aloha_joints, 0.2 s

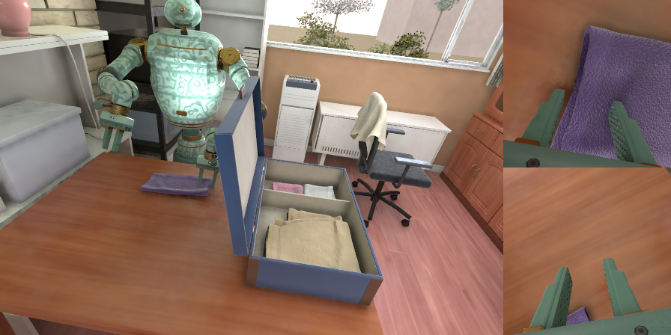R joints 79 5 -70 59 67 -97 -88, 677 -68 225, 52 -11 -85, -23 -97 -1, 34. L joints 47 39 -59 84 74 -80 -113, 528 250 19, 23 -10 -97, 10 -99 12, 47. Torso joints 360. Base. Camera 1462 524 709, -85 -8 -52, -14 99 9
[0.823, 0.686, -1.033, 1.461, 1.293, -1.404, -1.974, 0.43, 1.383, 0.093, -1.213, 1.026, 1.177, -1.699, -1.529, 0.31, 0.360, 0.000, 0.000, 0.000]

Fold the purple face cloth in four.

[0.819, 0.684, -1.033, 1.454, 1.288, -1.397, -1.979, 0.43, 1.383, 0.093, -1.213, 1.024, 1.177, -1.698, -1.530, 0.31, 0.360, 0.000, 0.000, 0.000]
